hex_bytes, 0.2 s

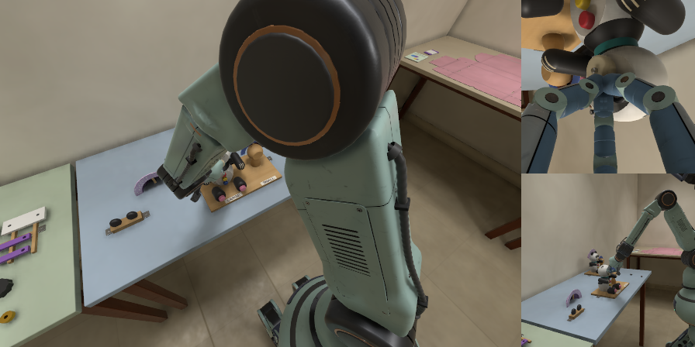R -146 505 441, 5 68 73, -66 -53 54, 0, tips 0 -10 149, 7 -2 146, -7 -1 145. Base. Head -31 52. Camera 675, 0 79 62, 100 0 0

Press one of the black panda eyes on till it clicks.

7FF83282B800800800FFF8008017F48068117FC800800800800800800800800
